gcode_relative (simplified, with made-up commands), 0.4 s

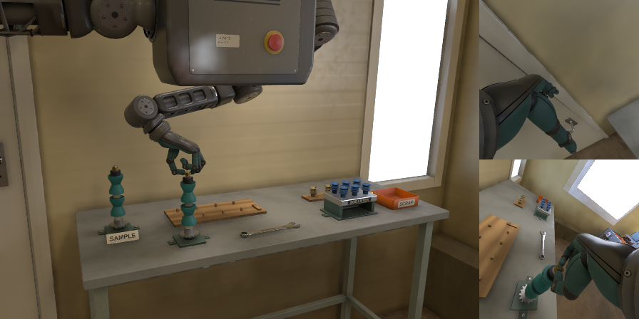R 196 46 198, -3 -8 -100, -34 -94 9, 5, tips 18 32 105, 18 61 107, 7 44 73, -10 40 65. L 456 444 598, 0 0 -100, -100 0 0, 96, tips 15 12 123, 21 -106 124, 4 -106 125, -13 -107 122. Base. Camera -863 361 509, 89 -40 -23, -41 -91 1

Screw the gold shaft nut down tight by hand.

T1 G91 G1 X1.5 Y1.7 Z-1.2 A0.2 B-0.1 C-45.2 S0.0
T1 M100 (thumb) -0.4 3.8 -1.2
T1 M100 (index) 0.2 -4.3 -1.0
T1 M100 (middle) 0.0 0.1 -2.4
T1 M100 (ring) 0.0 0.1 -2.4
